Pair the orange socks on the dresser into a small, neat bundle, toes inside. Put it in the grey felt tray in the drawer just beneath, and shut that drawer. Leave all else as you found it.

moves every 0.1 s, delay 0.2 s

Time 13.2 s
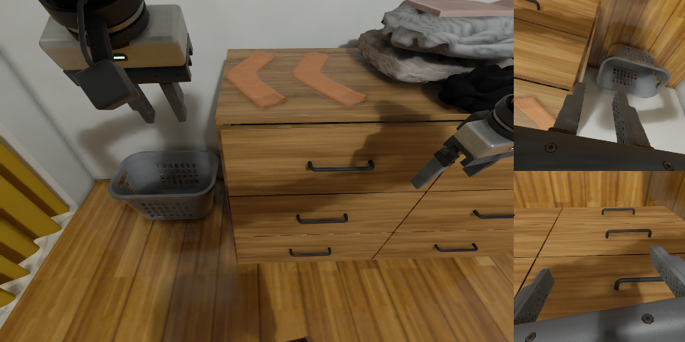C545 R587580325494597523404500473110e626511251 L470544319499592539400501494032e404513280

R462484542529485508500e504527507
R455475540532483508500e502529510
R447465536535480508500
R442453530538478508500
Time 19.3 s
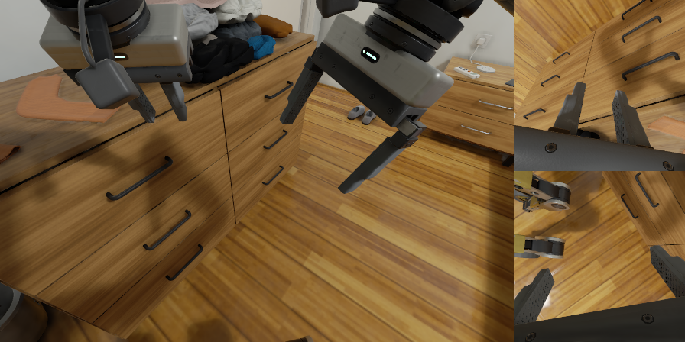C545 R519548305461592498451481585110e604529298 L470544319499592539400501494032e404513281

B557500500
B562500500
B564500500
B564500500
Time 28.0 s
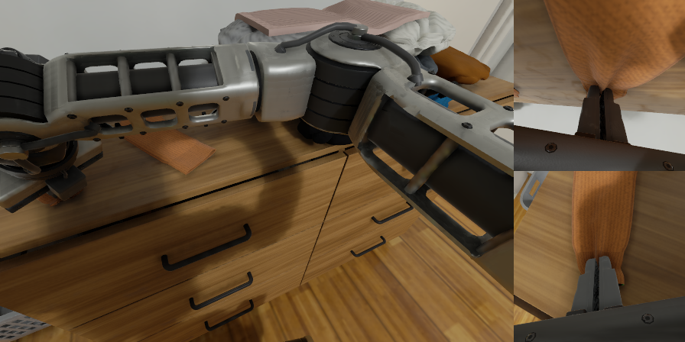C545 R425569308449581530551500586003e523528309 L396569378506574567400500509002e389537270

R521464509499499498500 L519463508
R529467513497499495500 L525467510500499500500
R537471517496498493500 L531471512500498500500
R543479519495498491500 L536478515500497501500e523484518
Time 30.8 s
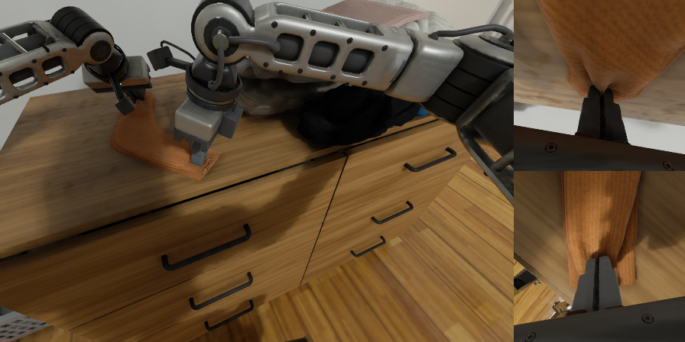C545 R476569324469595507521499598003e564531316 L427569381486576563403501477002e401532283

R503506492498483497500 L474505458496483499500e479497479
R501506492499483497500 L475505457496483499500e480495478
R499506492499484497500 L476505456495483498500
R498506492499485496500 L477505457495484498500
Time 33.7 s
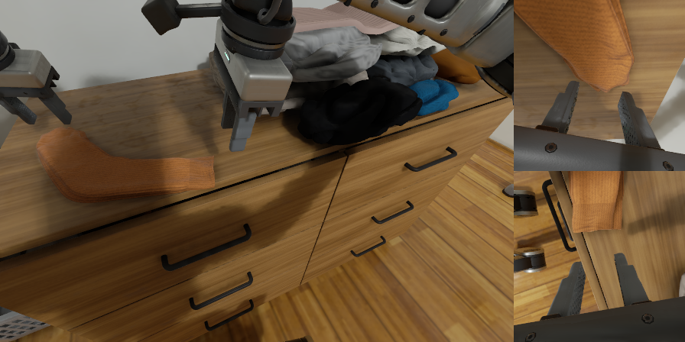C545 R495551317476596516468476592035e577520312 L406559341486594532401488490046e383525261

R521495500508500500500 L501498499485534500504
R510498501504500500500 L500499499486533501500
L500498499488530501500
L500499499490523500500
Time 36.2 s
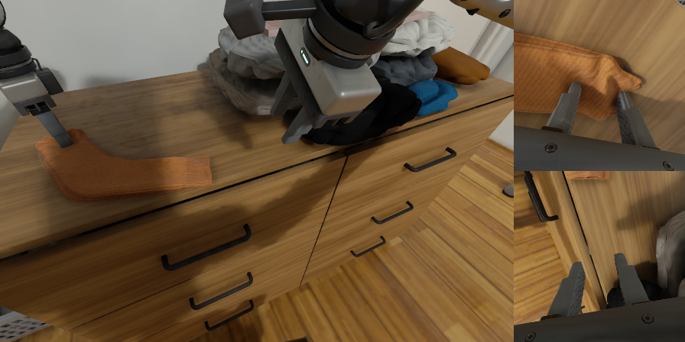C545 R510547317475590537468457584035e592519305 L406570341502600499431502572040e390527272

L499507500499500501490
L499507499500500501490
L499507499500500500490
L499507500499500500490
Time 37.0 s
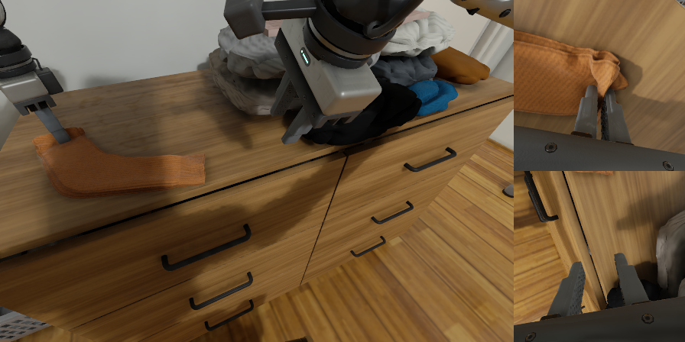C545 R510547317475590537468457584035e592519305 L406570341502600499431502572006e390527272

hold
hold
L500502499499499501500
L501495497
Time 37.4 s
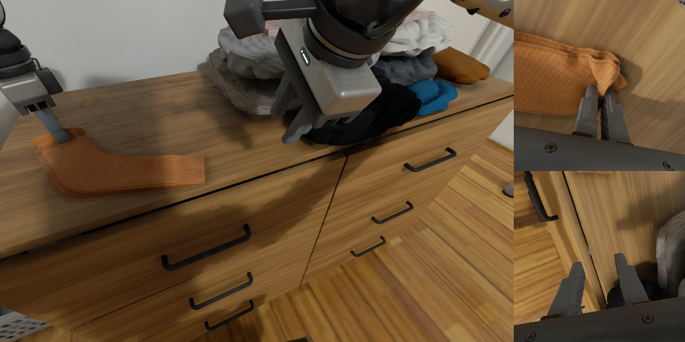C545 R510547317475590537468457584035e592519305 L406570341502600500431501572006e390528272

L504483494500498501500
L508472492501497501500
L513469488501493501500
L517473484500488500500
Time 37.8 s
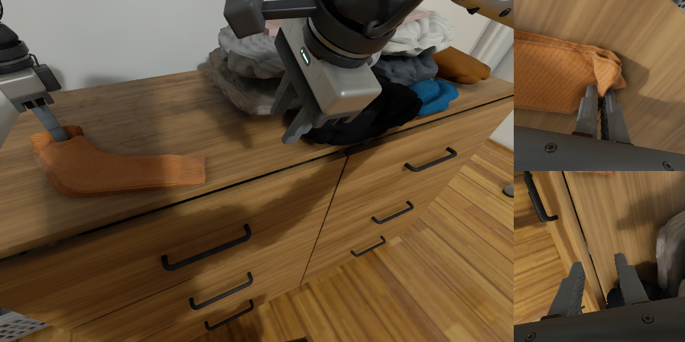C545 R510547317475590536468457584035e593519305 L407567340501600499430501571006e390526271

L521480480500485500500
L525487478500483500500e495488491
L528497477500482499500e494487489
L529505477500483499500
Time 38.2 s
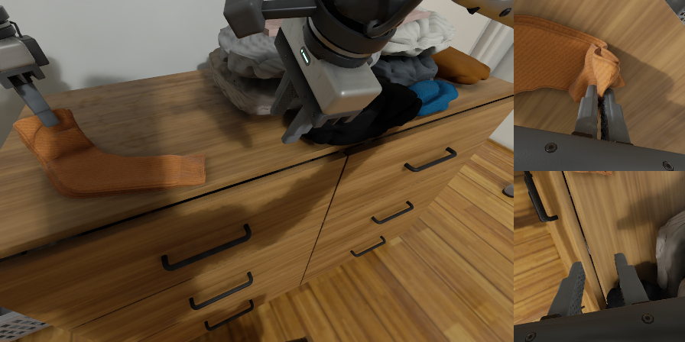C545 R510547317475590537468457584035e592519305 L414556333500600500420499560006e389522269

L526514480499486499500
L521519486499490499500
L515521491
L509520495500498500500
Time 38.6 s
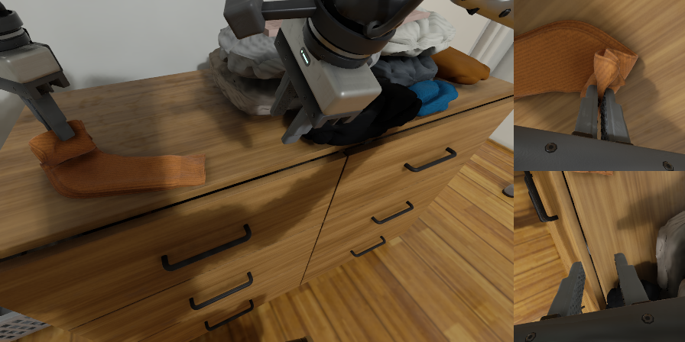C545 R510547317475590537468457584035e592519305 L425557324500600501408500539006e386520266

L505516497
L503511499500500500524
L502504500
L501499500500500500519
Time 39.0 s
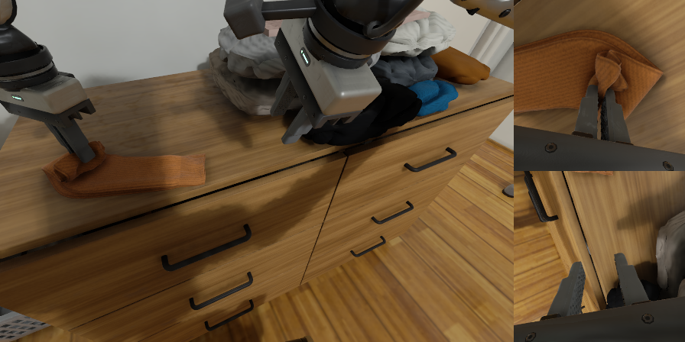C545 R510547317475590536468457584035e592519305 L430566321500600500406500535006e386523266

L500493500
L501486499
L509473498
L519464496500498500506
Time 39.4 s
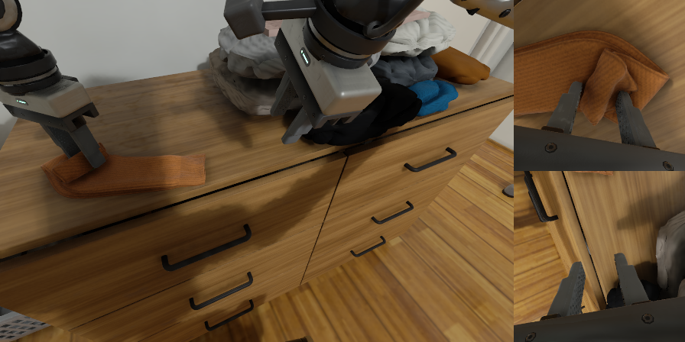C545 R510547317475590537468457584035e592519305 L431565321500600500406500535040e386523266

L531474497500490500500e516483515
L539491499500482500505e519486518
L545502500499478500500e522489520
L546505500500478500504e525493522
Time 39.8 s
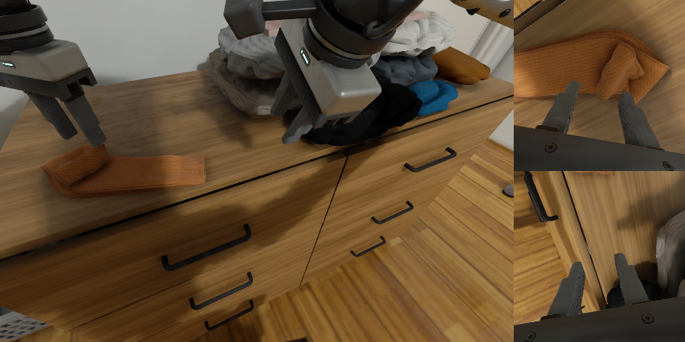C545 R510547317475590537468457584035e592519305 L438554320500600500404500529046e390518269

L545505501500479500500e526494521
L542505501500480499500
L531504501500485499500
L520503500500491500500
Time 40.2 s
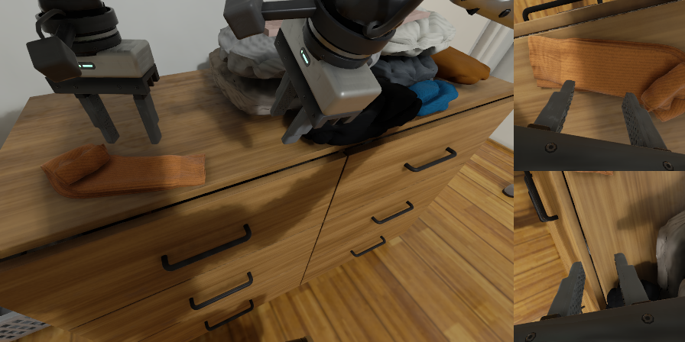C545 R510547317475590537468457584035e592519305 L457555320499600500400499498055e400514278

L509501500500495500500
L503500500500498500503
hold
hold
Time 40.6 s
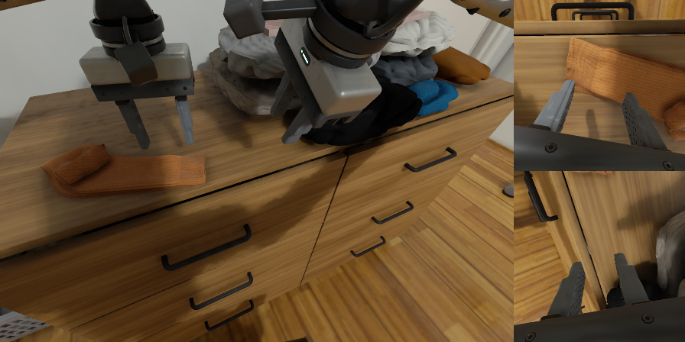C545 R510547317475590537468457584035e592519305 L467556320499600500402499482055e407513283

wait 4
L499500500
hold
hold
hold
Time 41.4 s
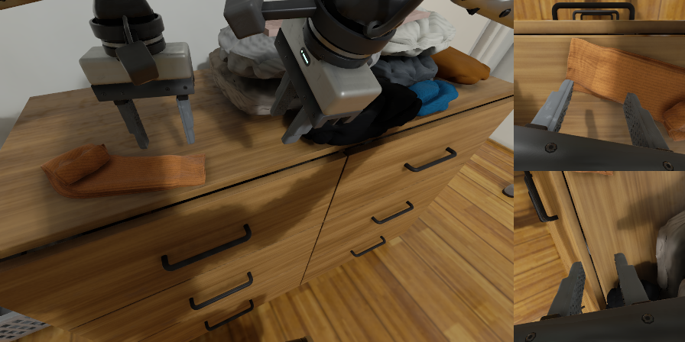C545 R510547317475590537468457584035e592519305 L467556320500600500402500481058e407513283

L498506499500502500500
L497514497500504500500
L494526495500506501500
L493532495500508501500
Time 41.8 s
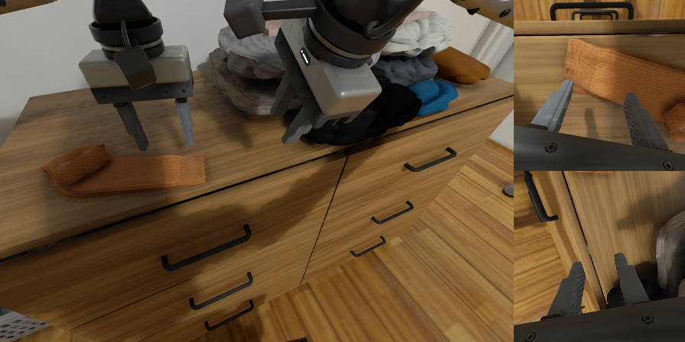C545 R510547317475590537468457584035e592519305 L466558320500600500401500483058e406513283

L495528496500506501500
L498518498
L500510499
L500507500500500500490
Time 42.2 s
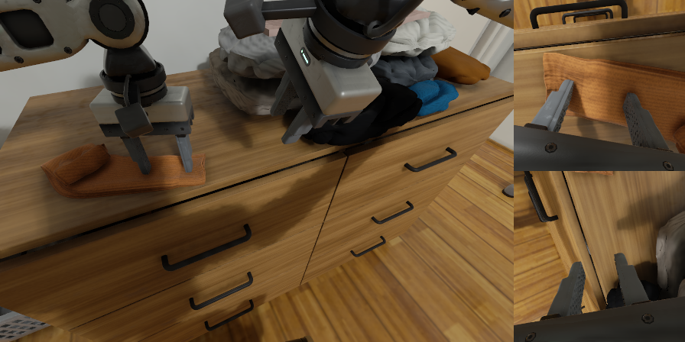C545 R510547317475590537468457584035e593519305 L464569318498600500400498492058e403519282

L499507500499500500490
L499508499499500501490
L498508499499500501490
L498508499499500501490
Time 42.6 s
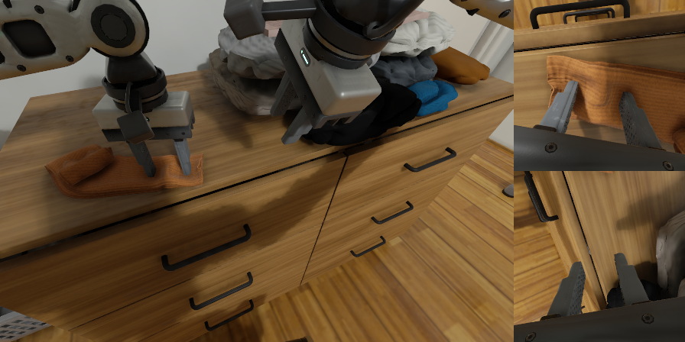C545 R510547317475590537468457584035e592519305 L464570318500600501400500492039e402520282

L498508499499500501490
L499507499499500502490
L499507499498499502490
L498507500498499501490
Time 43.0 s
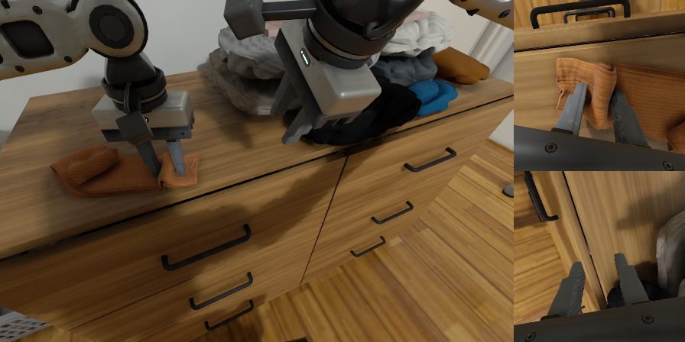C545 R510547317475590537468457584035e592519305 L464570318500600501400500492020e402521282

L498507500499500501490
L498507499499500501494
L498507499499500501495
hold
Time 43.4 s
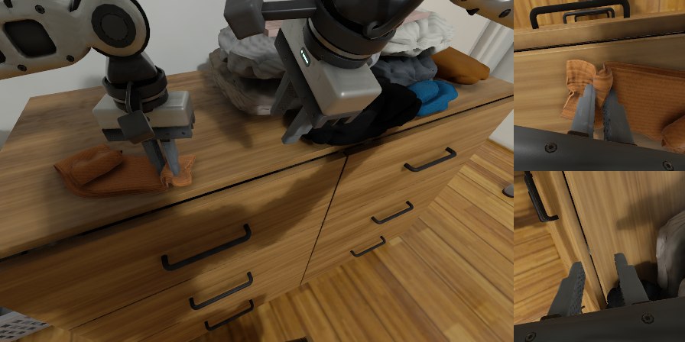C545 R510547317475590537468457584035e592519305 L464570318499600501400499492006e403520282

L498504500
L496498500499499500500
L494486500499498500500
L492473501500497500500e497485494
L487467502500499499500e495484492
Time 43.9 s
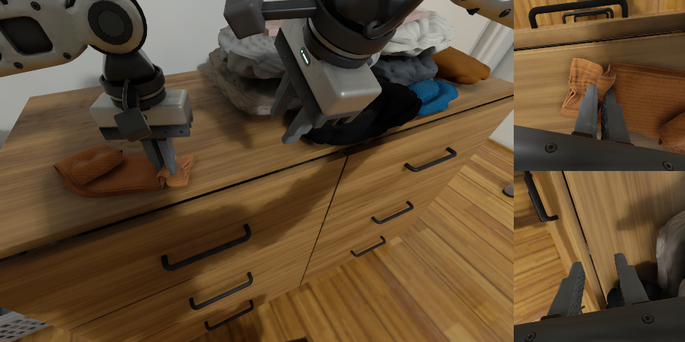C545 R510547317475590537468457584035e592519305 L463569318499600500400499491006e402520282

L480468503500503499500e491487489
L473474503500509500500
L469479504500515500500
L465486505500517500500
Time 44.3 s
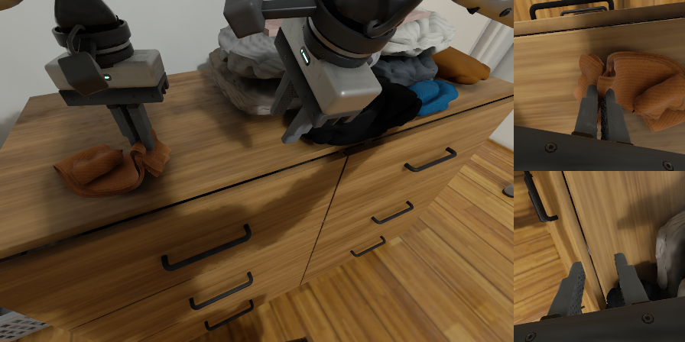C545 R510547317475590537468457584035e592519305 L457556319500600500400500493006e400515278

L462492506500518500500
L461500507500518500500
L460507508500518501500
L467512507500515501500
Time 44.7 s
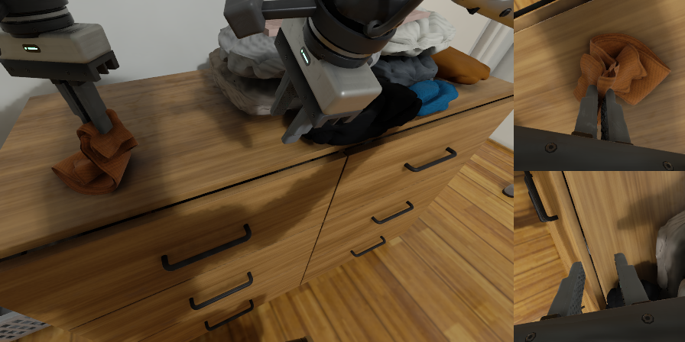C545 R510547317475590537468457584035e592519305 L441551321501600500402501519006e393515272

L475516506500510500500
L484519505500507500500
L489520504500505501500e495506495
L493517503500503501500
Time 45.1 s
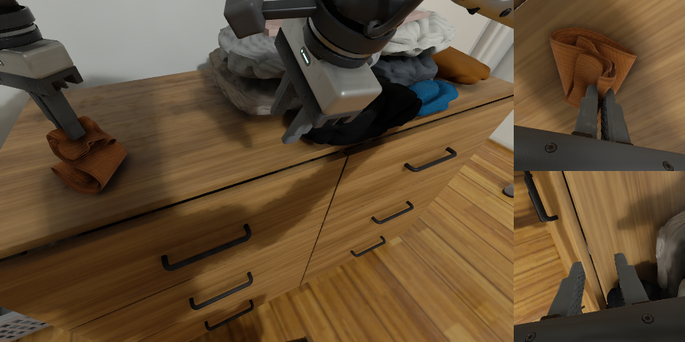C545 R510547317475590537468457584035e592519305 L428556324501600500407501537006e388519268

L496511502500502500520
L498506501
L499501500500501500522
L500495500
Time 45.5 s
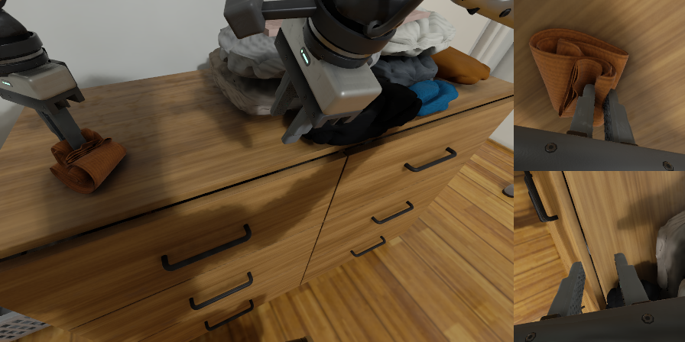C545 R510547317475590537468457584035e592519305 L426562325500600500409500541025e387522267

L500488500
L502477498500496500500
L505464496500491500517e505482501
L509465493500482500500e506477500
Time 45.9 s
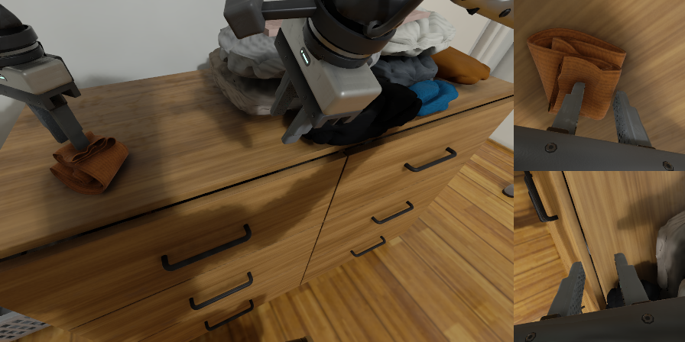C545 R510547317475590537468457584035e592519305 L426559325500600500409500541034e387521267

L513478490500471500514
L516489487500466500500
L518493486500467500505
L515494488500474500500
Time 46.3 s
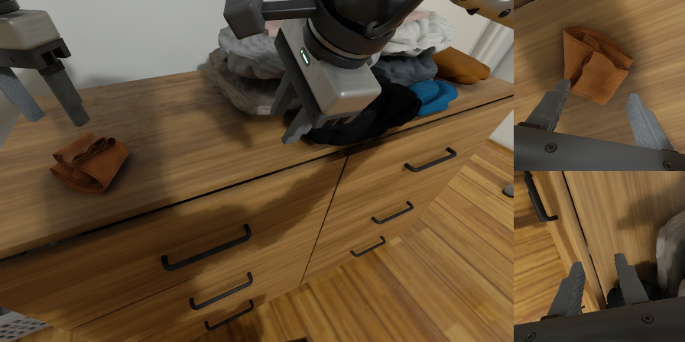C545 R510547317475590537468457584035e592519305 L430547322500600500400500510065e389514266

L510496492500482500500
L505498496500490500500
hold
hold
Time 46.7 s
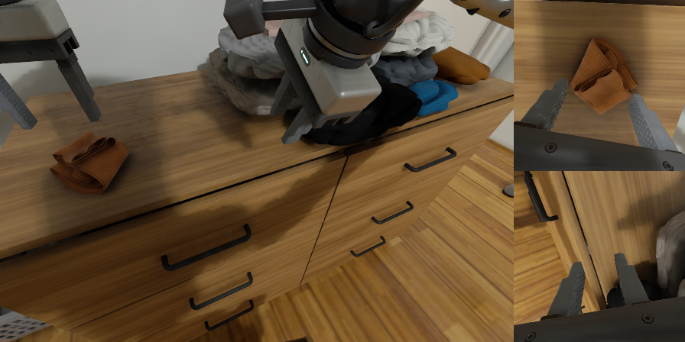C545 R510547317475590537468457584035e592519305 L436545317500600500403500476070e389512266

hold
B494500501
B481500504
B465500507
B453500510
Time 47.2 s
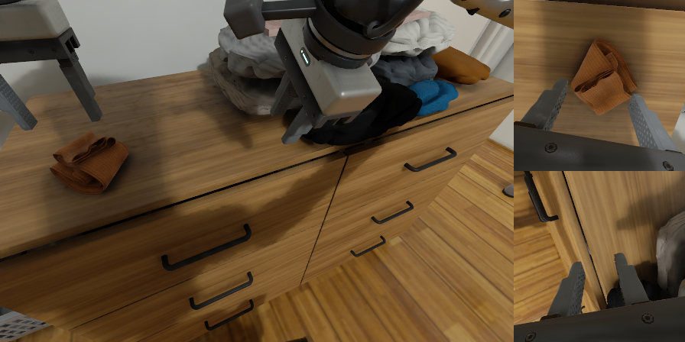C545 R510547317475590536468457585035e593519304 L436545317500600500403500475070e389511266

B448499511
B450499510
B458500508
B473500506
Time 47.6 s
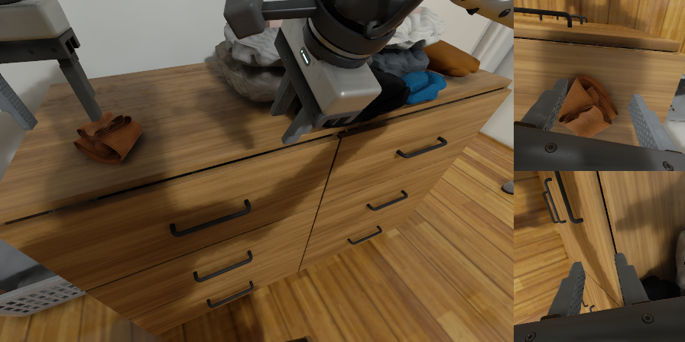C545 R510547317475590536468457584035e593519305 L436545317500600500403500475070e389512266

B489500501
B493500490
B485500473
R501499498 L501499499 B472501456
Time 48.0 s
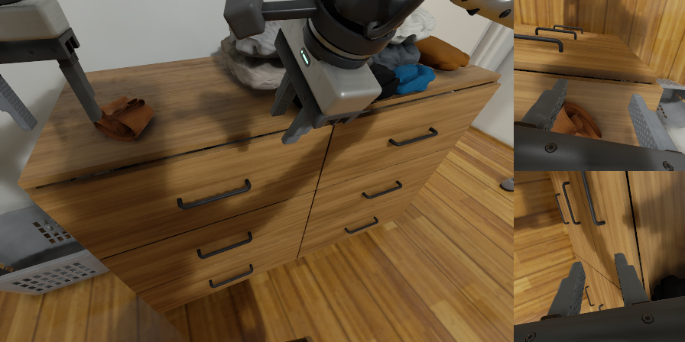C545 R510547317475590537468457584035e592519305 L436545317500600501403500475070e389512266

R502499498 L502499499 B462502442
L501500500 B457503435
B456502435
R500500500 B460502440
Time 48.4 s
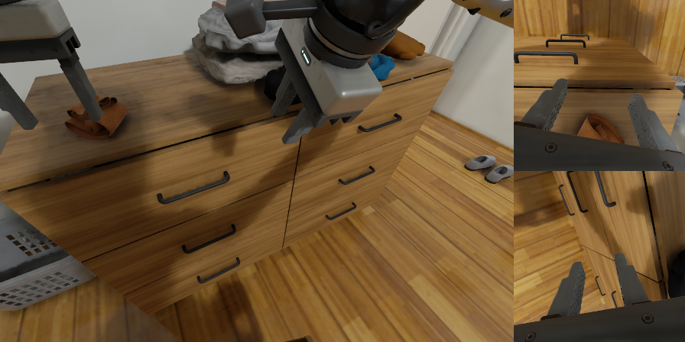C545 R510547317475590536468457585035e593519304 L436545317500600500403500475070e390511266

L500500500 B467502449
B477501464
B488500482
R499501501 L499501500
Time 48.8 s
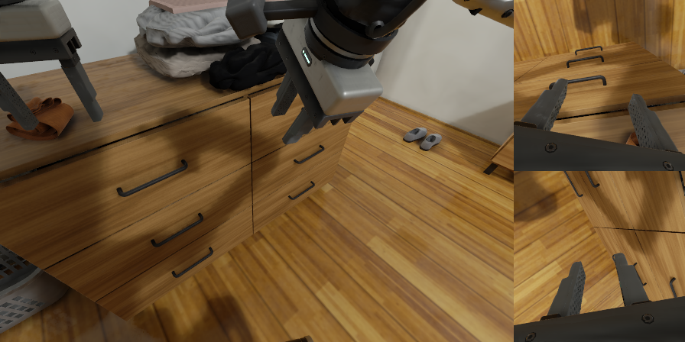C545 R510547317475590537468457584035e593519305 L436545317500600500403500475070e389512267

L498501500
hold
R500500500
hold
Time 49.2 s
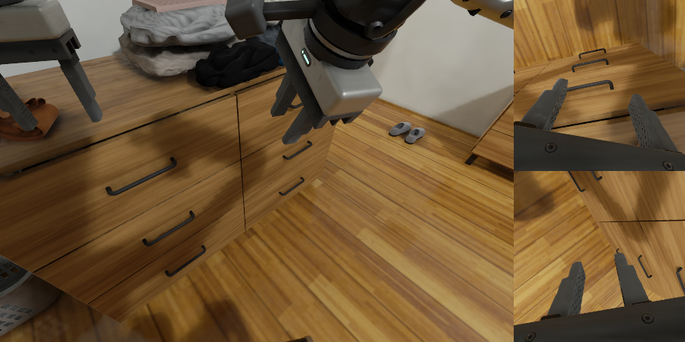C545 R510547317475590537468457584035e593519305 L436545317500600500403500475070e389512266

hold
R495504502501499500500 L494500504500496501503e500496498
R487509505 L486500510501492501509e499492495
R476516509502497500500 L474500518502485502500e498494494
R467522513504496501500 L463500524503479503507
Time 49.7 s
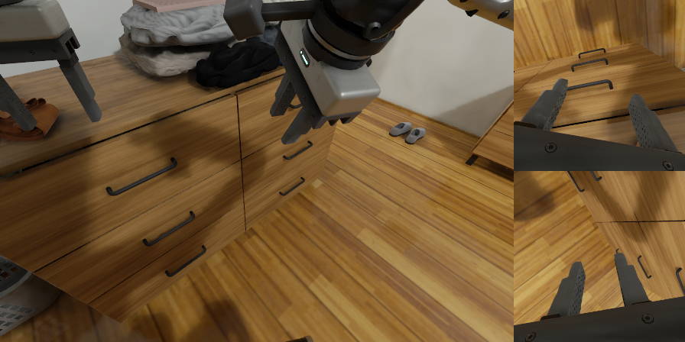C545 R510548318475589537468456584035e592519305 L435545318499600500404499473072e389511266

R462526515504495501500 L457500528504475504500
R459527515504495501500 L455499530504474504508
R458528516505495501500 L455499530504474504500
R458529516505495502500 L454500530504474504507
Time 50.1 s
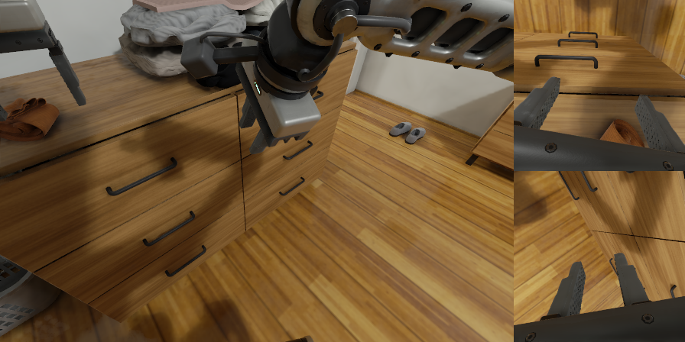C545 R497556323473588539464453580035e582523310 L421545327495600503415498447086e389510265

R459528516505495502500 L454500530504474504500
R459528516505495501500 L455500530504473505506
R459527516505495501500 L457500529504475505500e521498519
R460527516505495501500 L461500527504477504503e526498523
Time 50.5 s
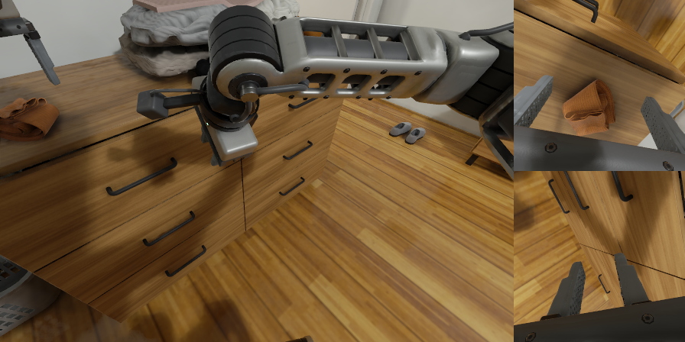C545 R479569329468585543459447574035e568529315 L401545340488599505442497418101e393510269

R460527516505495501500 L470500520503482503500e526500522
R459527516504495502500 L481500513502488502500
R460527515504495502500 L490500507
R463525514504495501500 L497500503501499501500
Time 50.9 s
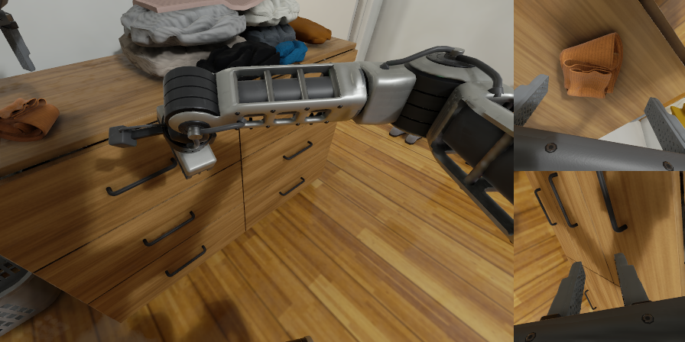C545 R462580336465581546454442567035e553536316 L385545350481598504473499404110e403510279

R471519511504496501500 L500500501
R481512507
R491505504501499501500
hold
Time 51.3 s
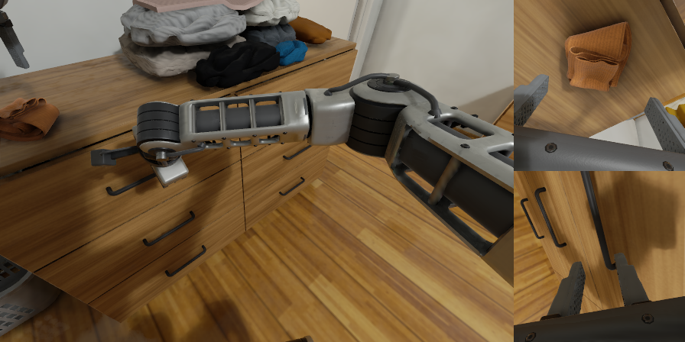C545 R446591342460578548450438561035e540542314 L382545352480598505477500403110e406510281

hold
hold
R499503502 L499506502500500501500
R497506504500500500497 L498514504500500502500
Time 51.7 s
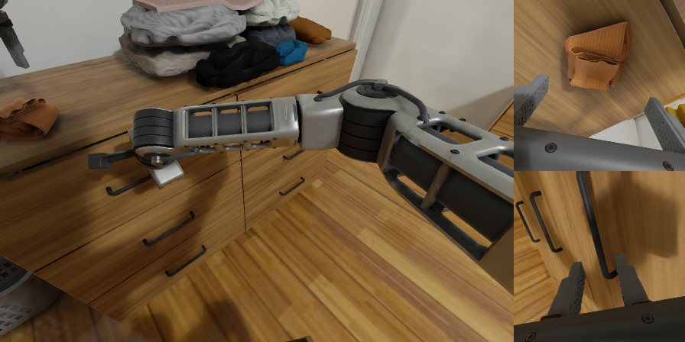C545 R444592343459578548450437560035e538543313 L382545352480598505477500403110e406510281

R494512507 L495525506501500503500
R491517510 L493532506501500504500
R490520512 L492534505
R490520512500500500491 L492531504
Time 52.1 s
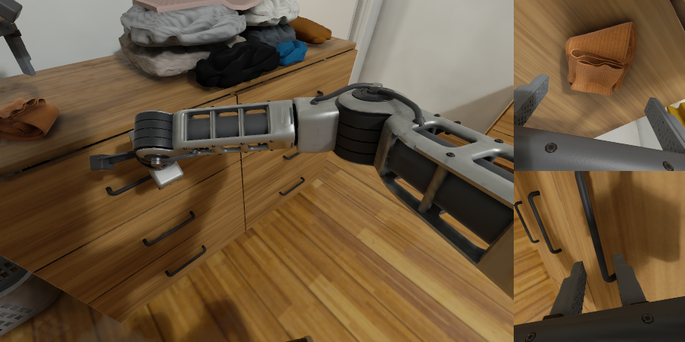C545 R443595344459578548450437560032e536544313 L381550354477597505477500403110e405513281

R492516510 L492527502
R494512507500500500497 L493525501
R496508505 L495519501
R497505503500500500480 L497512501500500500460
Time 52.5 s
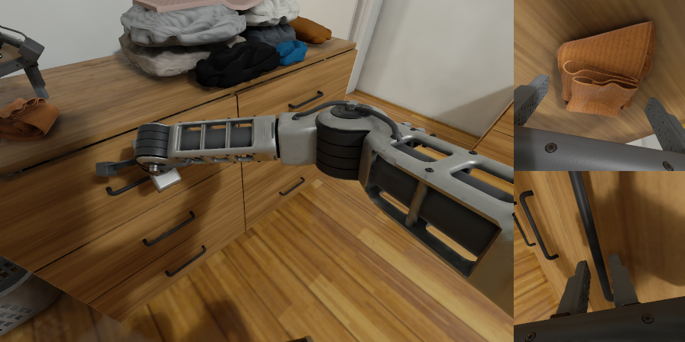C545 R439603349460578548450437560023e531548310 L378564355475597506477500403110e402519281

L498506500500500500460
L500503500500500500460
L500502500500500500490
L500501500500500500490
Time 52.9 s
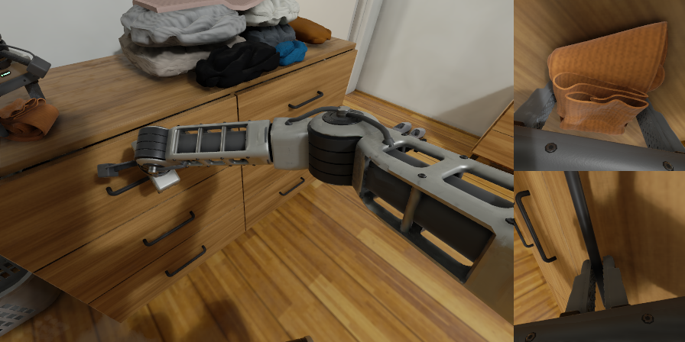C545 R437605351460578548450437560011e529549309 L376570356475597506477500403070e402522282

L500501500500500500490
L500500501500500500490
L500499501500500500490
L500499500500500500490
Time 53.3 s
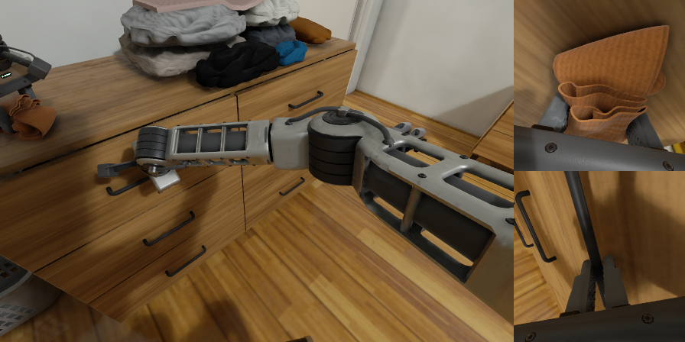C545 R437605351460578548450437559011e529549309 L376570356475597506477500403050e401522282

L499500500500500500490
L499500500500500500490
L500500501500500500490
L500500500500500500490
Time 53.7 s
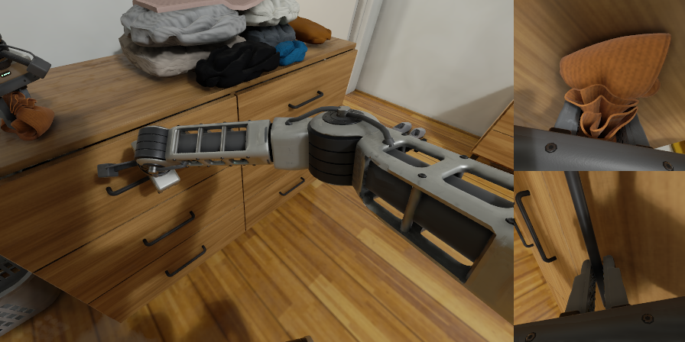C545 R437605351460578548450437559011e529549309 L376570356475597506477500403031e402522282

L500501500500500500490
L500501500500500500491
hold
hold
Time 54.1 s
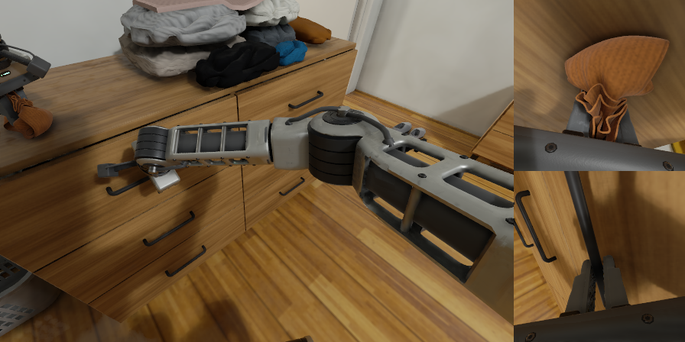C545 R437605351460578548450437559011e529549309 L376570356475597506477500403016e402522282

hold
L500501500500500500494
R500502500 L500500500
R502502497 L501495498
R506502493 L504489495e495489495
R512502485500500500500 L508478491
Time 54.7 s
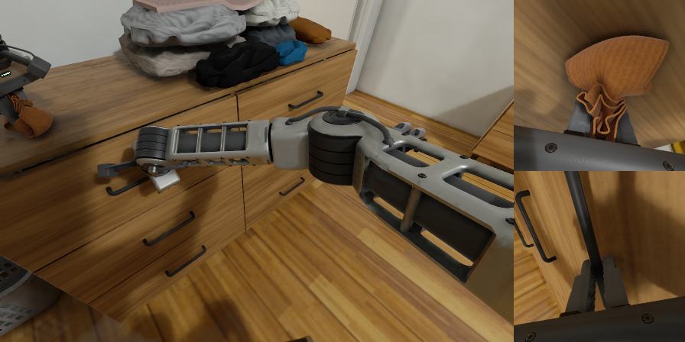C545 R438605351460578548450437559011e529549309 L376570356475597506477500403015e401522281

R520502476 L513470486
R527502467 L518467481
R531502463 L522471478500502500500
R533502461 L529479474500506499500
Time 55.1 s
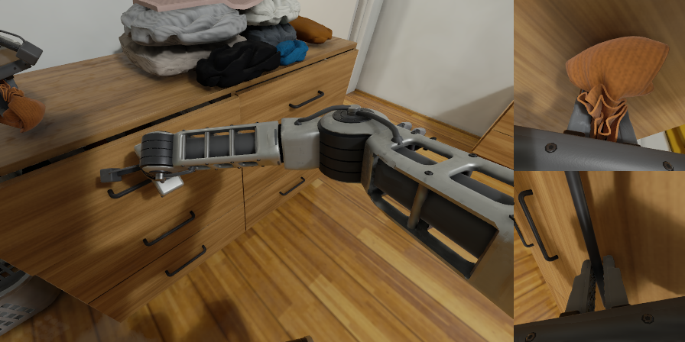C545 R441605347458576549451435558011e534550311 L380562352475597506477500403015e398516277

R534502460 L535487471499510499500
R534502460 L537493469499512499500
R534502460 L539496469499513499500
R534503460 L539498469499512499500e489497482
